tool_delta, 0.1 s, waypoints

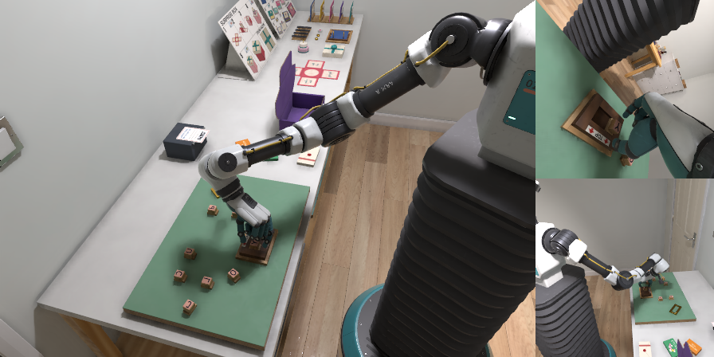R -69 773 590, -10 94 -33, 96 -1 -30, 28, tips 15 17 124, 16 77 126, 7 44 68, -10 41 60, -22 40 55. Base. Camera 847, -3 68 73, 100 4 0

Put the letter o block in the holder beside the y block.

R470494485504500512501t500498500i500501500m499499505r500498504l500500502 B500500500
